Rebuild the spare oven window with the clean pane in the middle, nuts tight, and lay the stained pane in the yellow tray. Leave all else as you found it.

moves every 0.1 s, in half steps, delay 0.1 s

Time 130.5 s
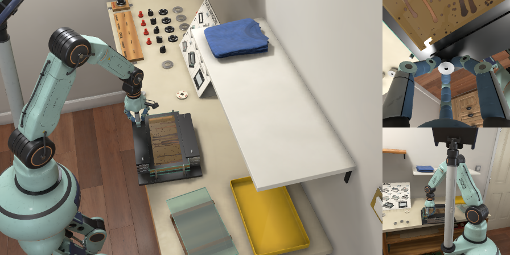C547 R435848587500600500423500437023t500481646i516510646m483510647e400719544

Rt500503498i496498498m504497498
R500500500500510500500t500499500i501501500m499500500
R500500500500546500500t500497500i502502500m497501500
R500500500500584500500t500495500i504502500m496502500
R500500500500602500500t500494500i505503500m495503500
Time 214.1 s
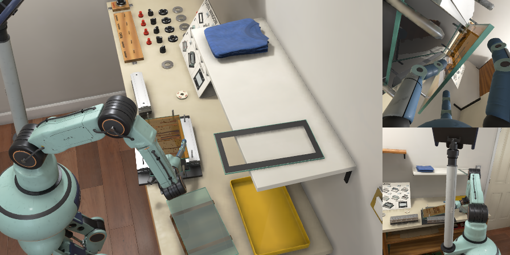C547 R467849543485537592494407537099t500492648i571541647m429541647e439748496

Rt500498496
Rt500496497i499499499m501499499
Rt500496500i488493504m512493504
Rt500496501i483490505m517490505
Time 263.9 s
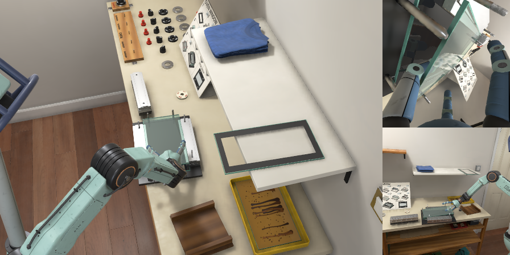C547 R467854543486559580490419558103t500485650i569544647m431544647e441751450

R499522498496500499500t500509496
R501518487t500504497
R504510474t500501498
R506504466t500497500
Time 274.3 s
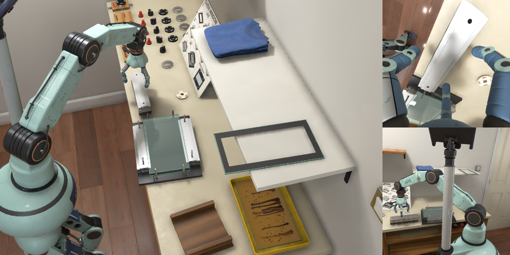C547 R432844648493600498597507523098t500443647i549528647m451528647e398747579

R514536484
R510534489
R505530495
R501524498502498500500
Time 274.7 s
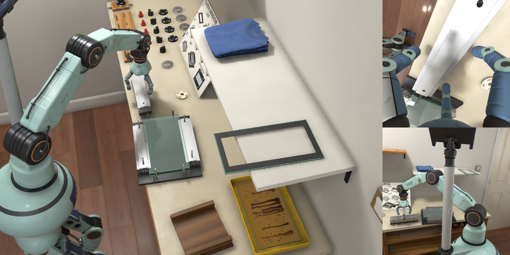C547 R435851644493600498597507524098t500443647i549528647m451528647e401749578

R500518500
hold
R500502500
hold
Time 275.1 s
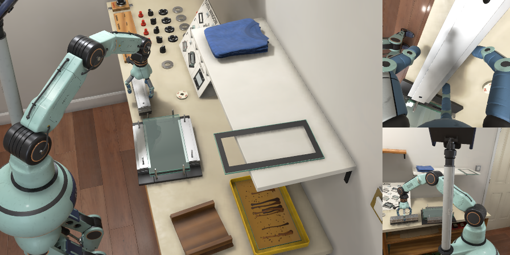C547 R435855644493600499597507525098t500443647i549528647m451528647e401750579

hold
Rt500522500i486492500m515492500
Rt500520501i487493501m513492501
Rt500519500i488493500m513493500
Rt500518499i489492500m512492500
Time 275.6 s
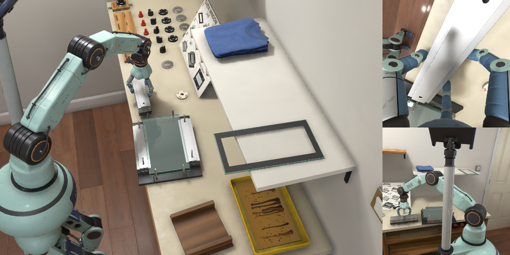C547 R435855644493600499597507525076t500456648i540525647m460524648e401750579

Rt500520498i490491500m511490499
Rt500523496m508490499
Rt500522495i494490499m506490499
Rt500521495i495490499m505489499
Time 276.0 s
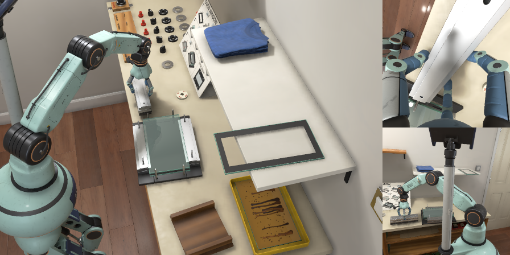C547 R435855644493600499597507525071t500459649i537526648m464525648e401750579

Ri496489499m504489499
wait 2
R500500500
R500496500
R500490500
R500482500
R500476500
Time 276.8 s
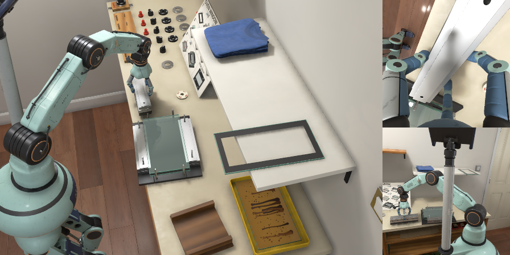C547 R435854644493600499597507525071t500459649i537526648m464526648e401750578

R500472500
R500480500
hold
hold
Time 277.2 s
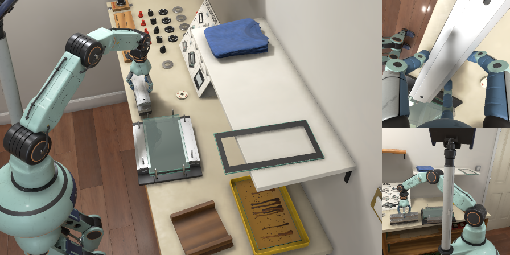C547 R435849644493600499597507525071t500459649i537526648m464526648e400747577

R502476493500494500500
R504454483500484500500
R509452461500462500500
R513466439498440500500
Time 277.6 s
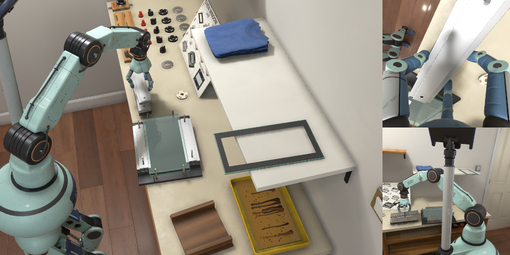C547 R435844642494600499595507530071t500459649i537526648m464526648e400744575

R518480417498420499500
R521492404500406500500
R523498395500398500500
R522500393498396500500
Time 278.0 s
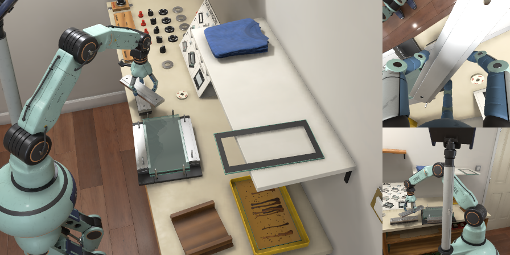C547 R439840625496600495564506577071t500460649i537526648m464526648e400733566

R521500396498396499500
R521498396498396499500
R521498396498396500500
R522498393498396500500
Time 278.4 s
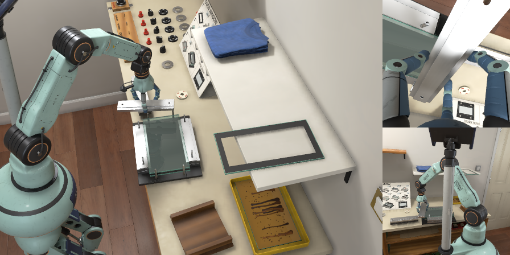C547 R443840605500600494500506600071t500460649i537526648m464526648e399724553

R523498395498396499500
R522500393498396499500
R522500393498394499500
R523498395498398500500
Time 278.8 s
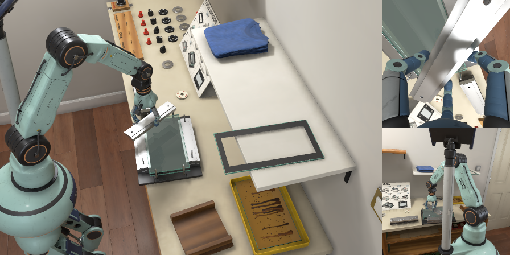C547 R449840579505600496423506563071t500460649i537526648m464526648e398717540

R520498408498410500500
R516500424498424499500
R512498443500444498500
R508498467500466500500
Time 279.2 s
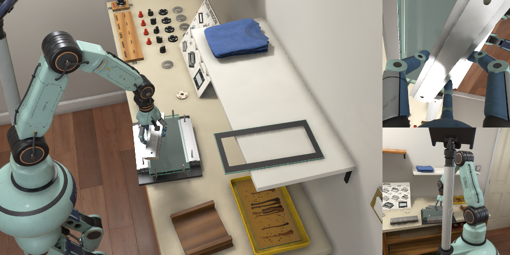C547 R453840558506600500400506499071t500460649i537526648m464526648e397713530

R502500485498484500500
hold
hold
R500498502
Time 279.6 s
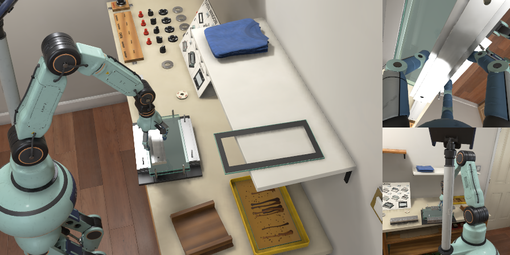C547 R454840554506600501402506484071t500460649i537526648m464526648e397713528

R497498503
R480502509
R460504521
R447506526
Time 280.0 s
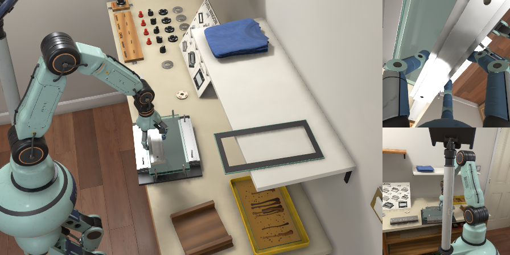C547 R452840555506600501402506484071t500460649i537526648m464526648e397712529

R441508529
R449510526
R461512518
R476514510
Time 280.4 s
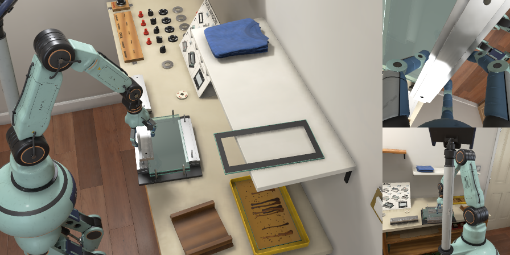C547 R441842561507600501402507484071t500460649i537526648m464526648e392711531

R489516505
R495516503
R499514502
R500510500
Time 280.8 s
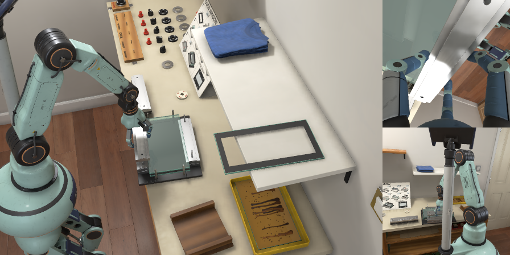C547 R437845562506600501402506484071t500460649i537526648m464526648e393711532

R500508498
hold
hold
hold
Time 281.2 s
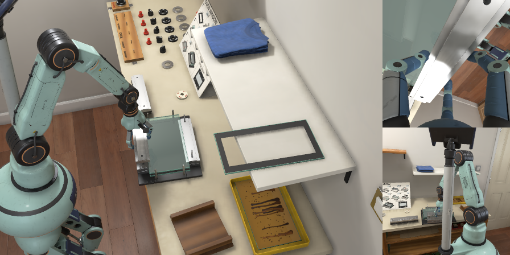C547 R437847562506600501402506484071t500460649i537526648m464526648e394712533

R500504500
R500510502
R501510504
R500506506
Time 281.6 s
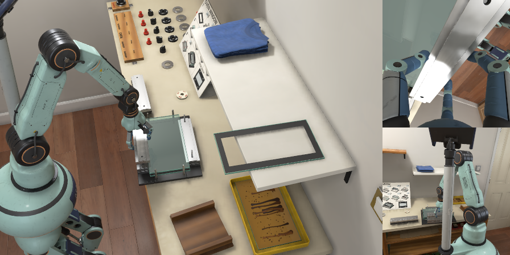C547 R437849562506600501401506484071t500460649i537526648m464526648e395713534

R496504501
R495502495
R499502494
R504502493
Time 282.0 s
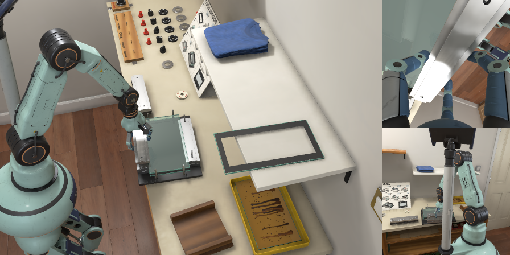C547 R437850562506600501402507484071t500459649i537526648m464526648e396713534

R506502499
R505502505
R501502506
R495500505
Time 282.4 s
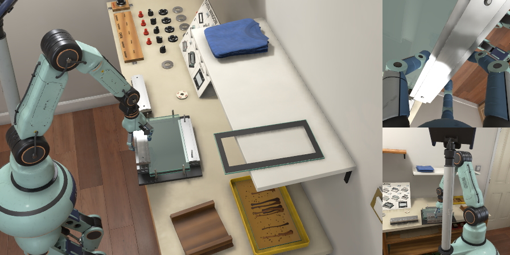C547 R438850562506600501402506484071t500461649i537527648m464527648e396714534

R494500501
R493502498
R497504497
R501504498
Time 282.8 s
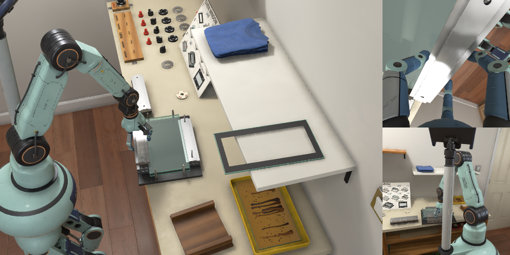C547 R437850562506600501402507484071t500460649i538526648m464526648e396714535

R502502500
hold
hold
R500508500
R500516500
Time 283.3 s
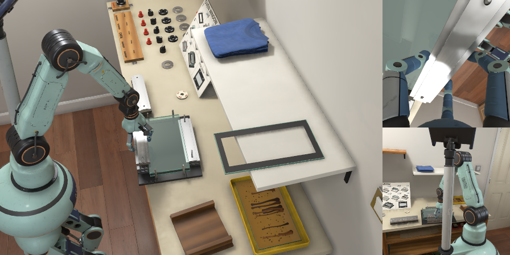C547 R437851562506600501402506484071t500460649i538527648m464527648e397714535

R498516500
R498514499
R498512499
R498508499
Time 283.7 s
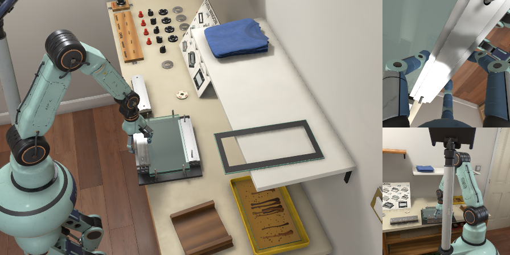C547 R437854562506600501402506484071t500460649i538526648m464526648e399716536

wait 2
Rt500515497i495493499m504493499
Rt500505499i499497500m501497500
Rt500499500i501500500m499500500
Rt500497500i503501500m497501500
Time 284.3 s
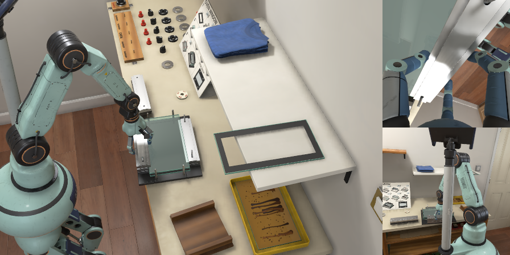C547 R437855562506600501402506484072t500459649i537527648m464527648e400716537

R498500500t500496500i505503500m495503500
Rt500485498i514505499m486505499
Rt500486497i509502499m491501499
Rt500494498i503498499m497498499
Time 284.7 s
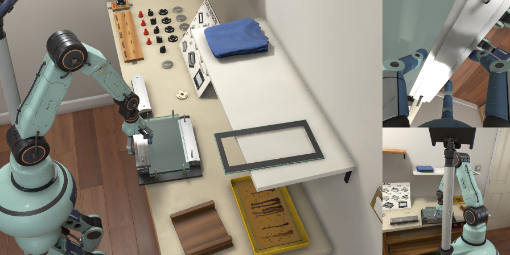C547 R437856562506600501402506484080t500455649i541529648m460529648e400716537

Rt500502499i497496499m502496499
Rt500504500
hold
hold
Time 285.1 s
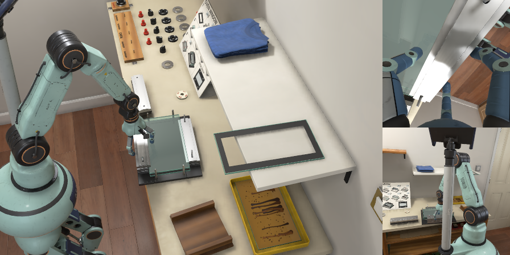C547 R437856562506600501402506484090t500447647i546527647m455527647e400716537

hold
hold
Ri500499500
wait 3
R500472500t500496500i504502500m496502500
R499446504500506500500
R497440521500520500500
R498448540500538500500
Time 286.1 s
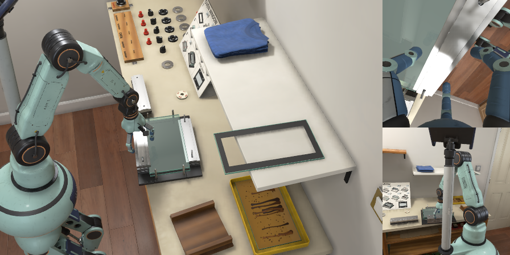C547 R437850563506600501401507486095t500445647i548528647m453528647e396713534

R498466565500564500500
R497482585500586502500
R496494598500598502500
R495500600500602500500
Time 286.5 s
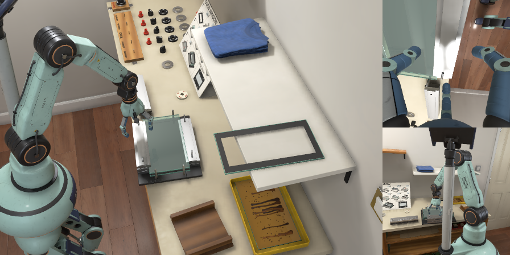C547 R436841576506600498405507531097t500444647i549528647m451529647e392713538

R493502603502606500500
R494502605502606500500
R496500604502604501500
R496500606502608501500
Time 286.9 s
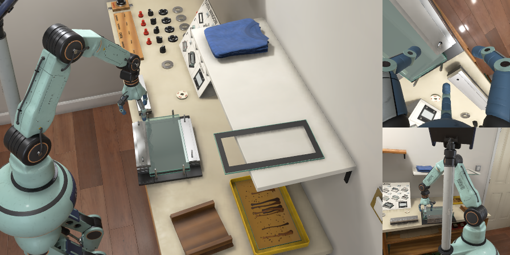C547 R435842598503600493454507589097t500444647i549528647m451529647e395720551

R495500602502606500500
R495500600502604500500
R494500605502606500500
R495502602502604500500
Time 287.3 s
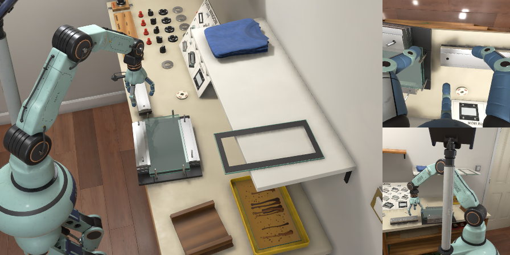C547 R433841621498600493533507594097t500444647i549528647m451529647e397730564

R496506598502602501500
R496510590502594501500
R497516569502572500500
R498522548502550500500
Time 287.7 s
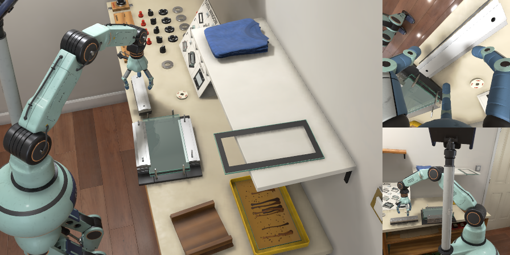C547 R432842643494600496589507546097t500444647i549528647m451529647e398743576

R500524525502526500500
R500520508502510500500
R500512502
hold
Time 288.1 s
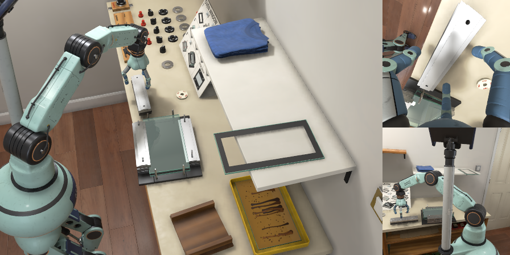C547 R432847649493600498597507523097t500444647i549528647m451529647e399750580

hold
hold
R505512488
R511526479500500498500
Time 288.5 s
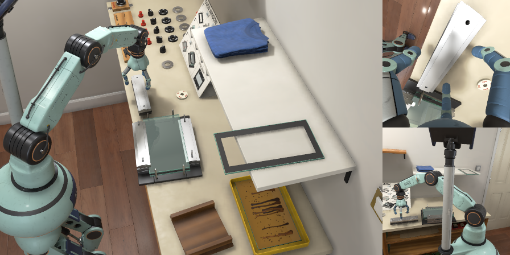C547 R432848649493600499597507523097t500444647i549528647m451529647e399750580

R515532478
R512536481
R507534488
R504530493
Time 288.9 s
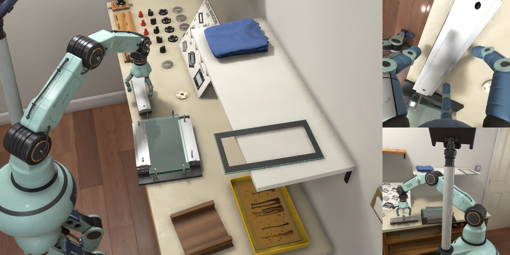C547 R435855645494600498597506523097t500444647i549528647m451529647e401750579

R501524498
R500516500
R500508500
hold
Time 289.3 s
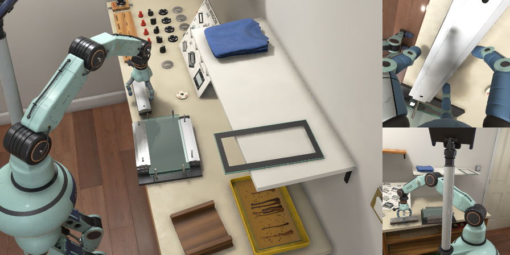C547 R435860644494600498597506523097t500444647i549528647m451529647e402753580

hold
Rt500513500i491495500m508495500
Rt500519501i487492500m514492500
Rt500518500i487493500m513492500
Rt500517500i489493500m512493500
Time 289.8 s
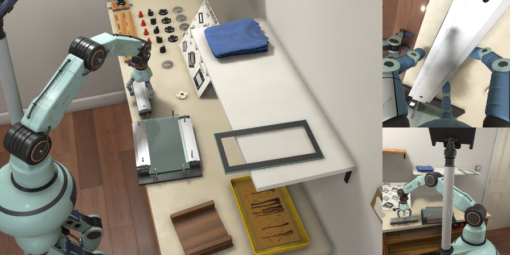C547 R435860644494600498597506523080t500454647i543525647m458525647e402753580

Rt500518499i489492500m511491499
Rt500520497m510489499
Rt500520496i493491499m507489499
Ri495491499m506489499
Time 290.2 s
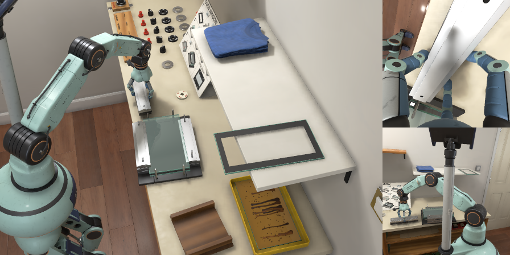C547 R435859644494600498597506523070t500458649i536525648m464525648e402753580

Ri496491499m505489499
Ri497491499
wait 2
R500500500
R500496500
R500490500
R500482500
R500476500
R500472500
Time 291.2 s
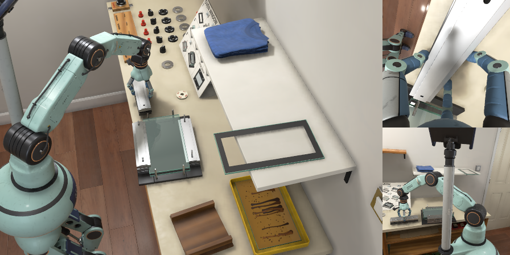C547 R435858644494600498597506523071t500459649i536525648m464525648e401752579

R500480500
hold
hold
hold
R500472500
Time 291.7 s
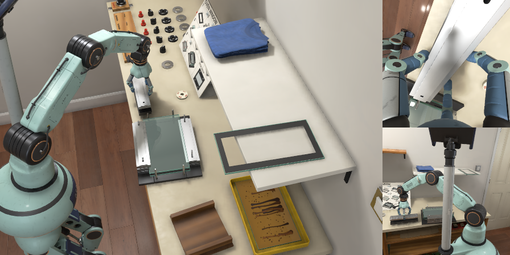C547 R435854644494600498597506523071t500459649i536525648m464525648e401750579

R501446496
R510438481
R520448464
R535464442
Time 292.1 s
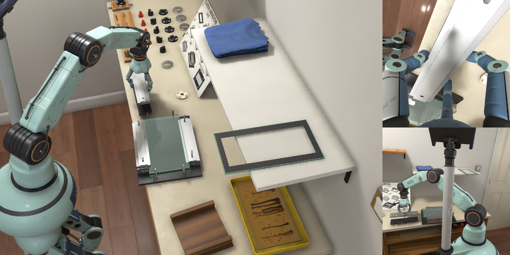C547 R436845642494600499597506523071t500459649i537525648m464525648e400744576

R544482423500502500500
R551492410
R556496403498504500500
R558498403
